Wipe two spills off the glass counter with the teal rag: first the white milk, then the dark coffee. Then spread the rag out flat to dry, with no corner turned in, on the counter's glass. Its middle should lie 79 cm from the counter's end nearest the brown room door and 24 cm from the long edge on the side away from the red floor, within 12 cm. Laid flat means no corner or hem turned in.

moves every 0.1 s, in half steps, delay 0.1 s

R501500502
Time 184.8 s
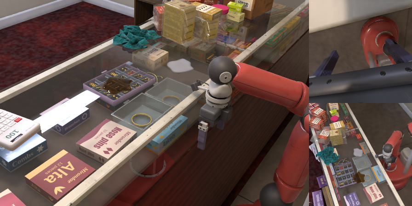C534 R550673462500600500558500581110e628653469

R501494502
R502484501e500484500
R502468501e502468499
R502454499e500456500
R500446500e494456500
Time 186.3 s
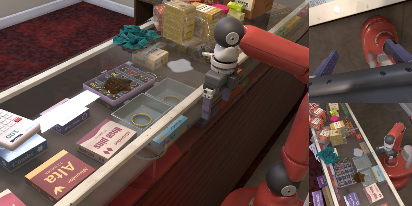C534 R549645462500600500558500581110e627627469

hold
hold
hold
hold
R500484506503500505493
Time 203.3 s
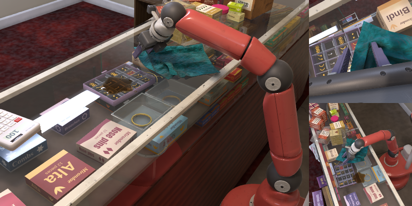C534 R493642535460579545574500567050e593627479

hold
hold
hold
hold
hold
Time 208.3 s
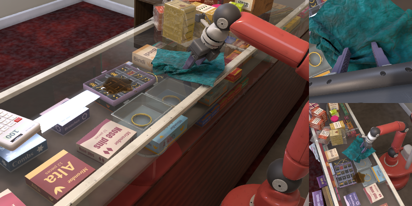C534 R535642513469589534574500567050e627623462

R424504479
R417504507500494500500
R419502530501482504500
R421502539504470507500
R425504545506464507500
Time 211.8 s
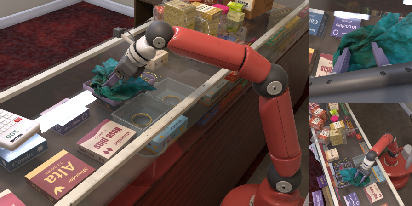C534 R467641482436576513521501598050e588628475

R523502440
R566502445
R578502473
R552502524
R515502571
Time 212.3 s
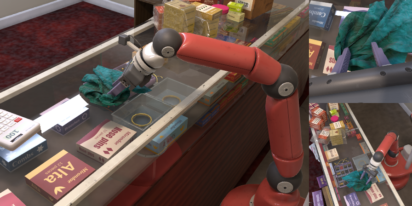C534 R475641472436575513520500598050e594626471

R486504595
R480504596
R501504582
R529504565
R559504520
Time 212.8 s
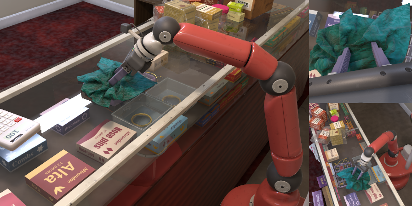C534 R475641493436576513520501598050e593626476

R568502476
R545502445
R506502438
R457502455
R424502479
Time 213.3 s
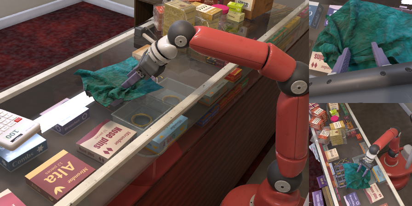C534 R483641485436575513521500598050e604624471

R405504492
R410504489
R447502464
R493502442
R543502435
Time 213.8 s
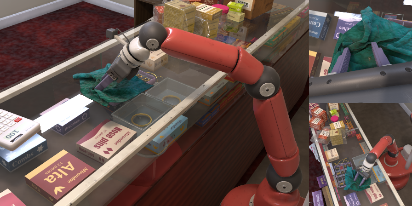C534 R465641479436576513521500598050e583630475

R570502452
R563502504
R535502553
R502502586
R486504595
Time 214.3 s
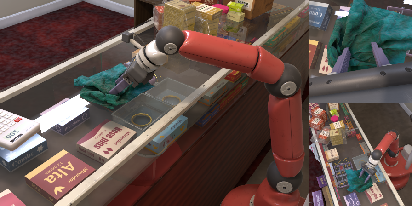C534 R476641478436575513520501598050e596625472

R488504594
R508504585
R542504541
R568502490
R565502448
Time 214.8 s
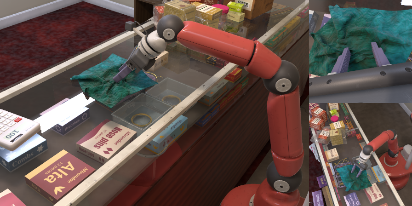C534 R478641495436575513520501598050e596626476

R536502435
R482502449
R435502472
R407502492
R407502492
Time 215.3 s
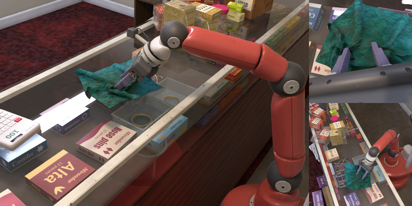C534 R476641484436576513521500598050e599625473

R433502472
R462502450
R498502445
R520500458500500500490
R525486479500498500490
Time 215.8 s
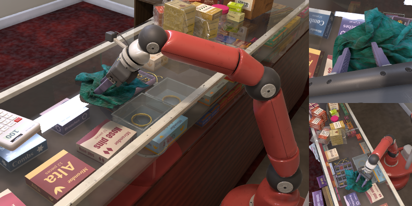C534 R465641475436576513521500598050e583630473

R523468494500494500490
R535448507499490498490
R554438510498490494485
R577450517497490490500
R592468521498490486492
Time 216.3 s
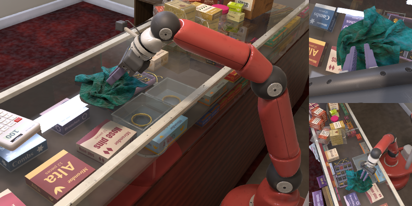C534 R475632475438578509515500599018e587628473

R602478525498490484500
R599480523497490482496
R595482523499490482500
R586484521500492484495
R571486517499494488500
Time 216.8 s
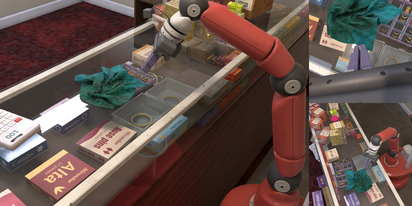C534 R499626480449586503506500600000e600625473

R549490512498496492500
R527496507
hold
hold
hold
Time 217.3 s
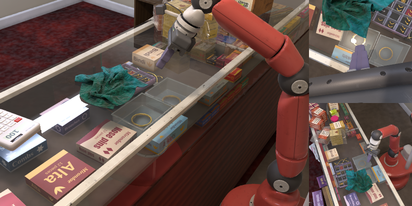C534 R508625482453588501503501600000e606624472

hold
R490504503500506500500
R474512505501510504500
R457522509502518506500
R447528512502524508500
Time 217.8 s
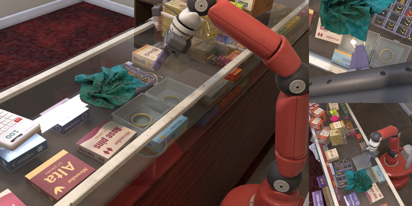C534 R504627483452588503508500600000e604624472

R443532511503526510500
R447534512503524510500
R465538507500516508500
R481542505499508504500
R495540503
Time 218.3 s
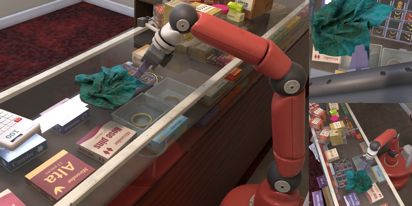C534 R491636486448584514527501596000e600625473

R503534503
R519518508499504498500
R537504515499508496500
R554504525498510494500
R568504532498512492500
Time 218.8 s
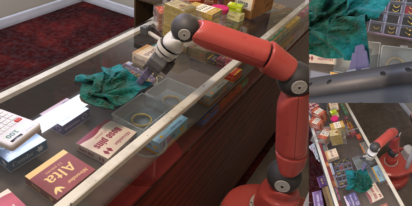C534 R495642488449585516531501595000e605624471

R576504536497514490500
R576504536495514489500
R574504538495514489500
R571504543497516490500
R570504546498514492500
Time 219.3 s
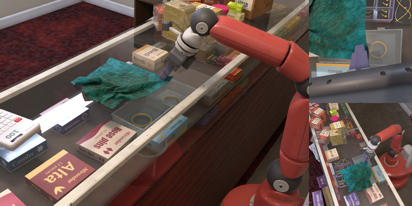C534 R513642497457589519542501591000e616623468

R568504546498514494500
R565504551497514497500
R564504553499514496500
R564504553499514496500
R561504550499512496500
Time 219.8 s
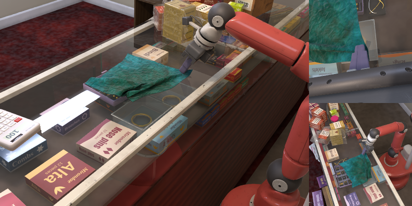C534 R529642509462590523553501585000e624623464

R551504542499510496500
R538500533499508496500
R522488519
R508472508499502498510
R497452497500500500509
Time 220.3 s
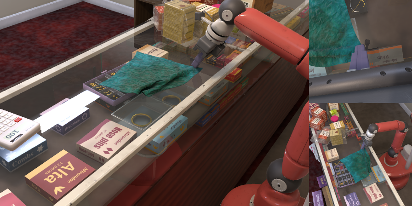C534 R539641517466591524558500581000e627623462

R489440490500500500540
R476442481500500500534
R468450473500500500540
R468464473500500500536
R478476481
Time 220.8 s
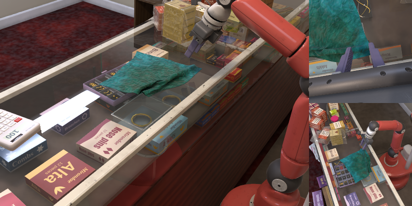C534 R533627512466591525559500581045e619623467

R489488490
hold
hold
hold
hold
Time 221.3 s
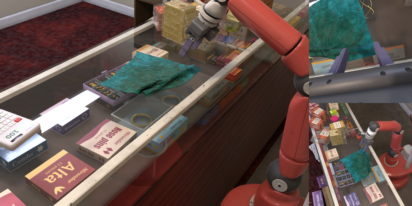C534 R531625510466591524558500581059e616623469

R485502500501498502504
R463504500502496506511
R435510498504494507500
R417514497507494511507
R403516494507492513500
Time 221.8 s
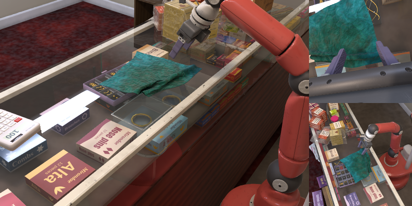C534 R521627510462589525556500583077e612623470

R400516496507490513508
R400516496507490513500
R400516496507490513507
R401516495508490514500
R408518495506492513500
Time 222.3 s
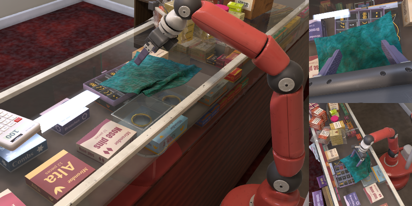C534 R494631508451583527549500587092e599625476

R433528495505494511500
R458538497504496507500
R483540498
R494536502501500502509
R489522511501504504500
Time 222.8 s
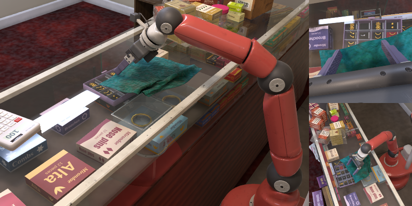C534 R481640508445579528546500589094e593627477

R476506519503508505509
R462504529504510507500
R455504535504512509500
R454504539504514509500
R453504539504512509500
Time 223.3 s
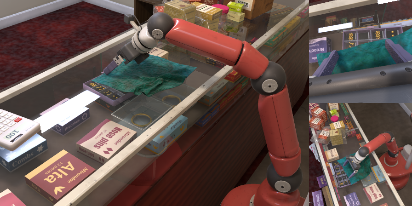C534 R473641513443574535552500585109e588628478

R453504541504510509500
R457504542506508509500
R462504537504508507500
R470502529503506505500
R488494516501504502500
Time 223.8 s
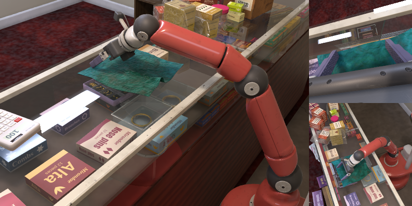C534 R462641523441568543559500581110e577633481

R507482504
R522466496498500499500
R529456492497500497500
R525460493
R519472495
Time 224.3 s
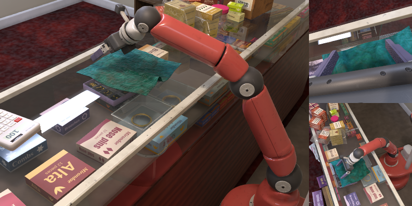C534 R464635523442569543560501580110e574635482

R512484497499500498500
hold
hold
hold
hold
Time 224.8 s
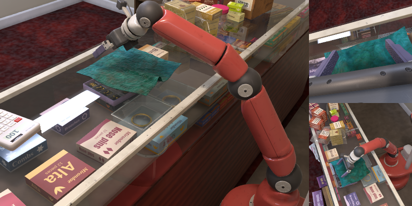C534 R466632522443570543560500580110e573636482

hold
R515494488
R530490473497500497500
R550484454496498493500
R561484440494496491497
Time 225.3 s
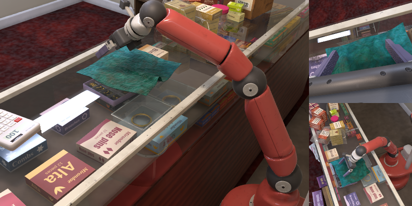C534 R470631518444571542560500580110e576634481

R570482430494496491500
R574480427493496489500
R574480427493496487500
R574480427491496488500
R576480426491496490500
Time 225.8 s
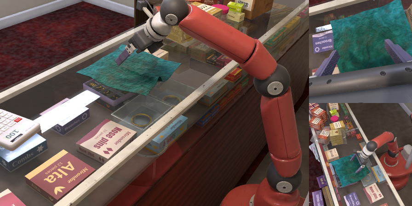C534 R487627500449578536557499582107e590627474

R576480426493496489496
R573480425493496487500
R574480427493496487500
R574480427491496490500
R576480426491496490500
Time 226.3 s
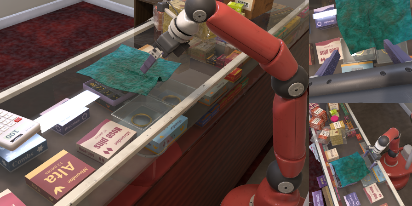C534 R506622481456585529554500584103e600624469

R570482430493496489500
R564482436493498489497
R551486451494498491500
R537490467497498495500
R521494484
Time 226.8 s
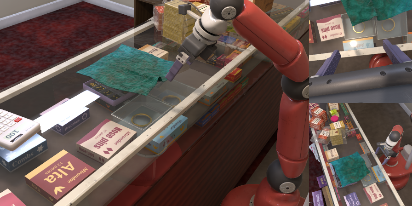C534 R521618465462590522552500586100e606623467

hold
hold
R501500502
R499502502500500500488
R488508509500496500500
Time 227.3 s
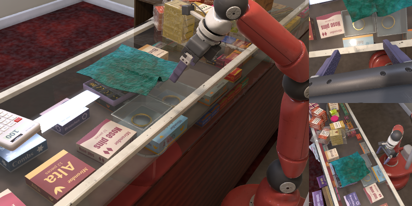C534 R523617463462590522551500586100e607623466

R474514517501494502468
R456526530501490504500
R442536538502486506460
R431542545502482506471
R427542546502482506460
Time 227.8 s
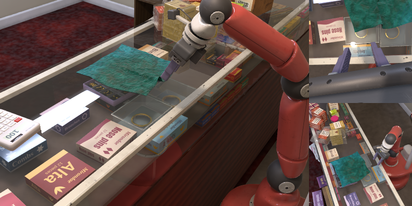C534 R512624470458589520544501590041e606623467

R429544546504482507500
R437544542504484507480
R456546528502488506500
R474548517501494504500
R491544506
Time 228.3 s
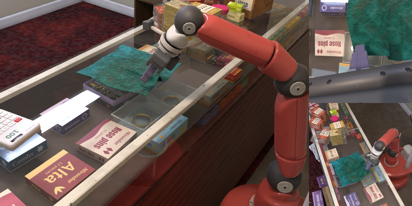C534 R496636479452586515531501595000e602624470

R498534501
R493518489501500502500
R486506479
R480502472501500504500
R481498474
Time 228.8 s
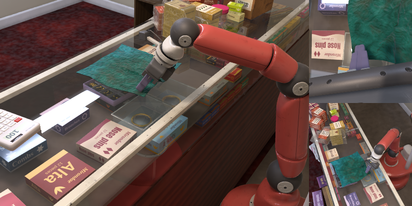C534 R493642477451585516531500595000e604624470

R487480483
R499458490500500500517
R525438485498502501500
R549430473497506497540
R570434459498510492500
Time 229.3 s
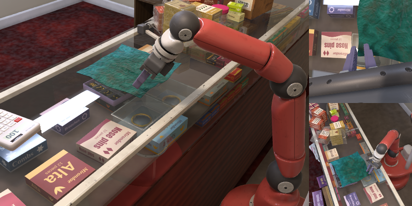C534 R494633472450585516532501595024e599625469

R584444449497512490538
R589450445496512491500
R586454450496512491523
R568464461498510492500
R549476473498508494500
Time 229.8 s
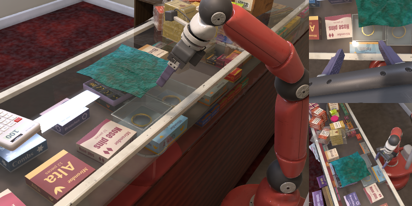C534 R514619460459589518541501591080e602624466

R526488487
R509496496
hold
hold
hold
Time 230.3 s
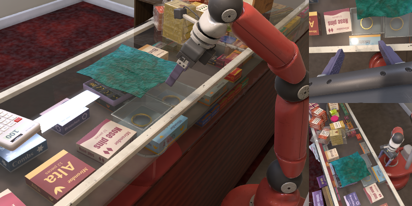C534 R518617457461590519544500590080e602624465

R502498501
hold
hold
hold
hold
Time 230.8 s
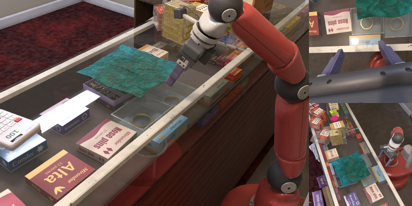C534 R518617457461590519544500590080e602624465

hold
hold
hold
hold
hold
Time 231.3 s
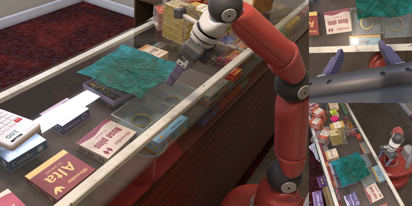C534 R518617457461590519544500590080e602624465

hold
hold
hold
hold
hold
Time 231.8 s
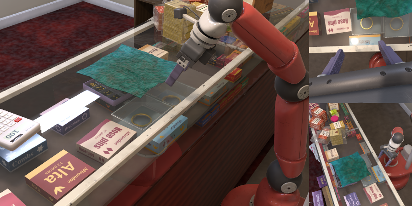C534 R518617457461590519544500590080e602624465

done
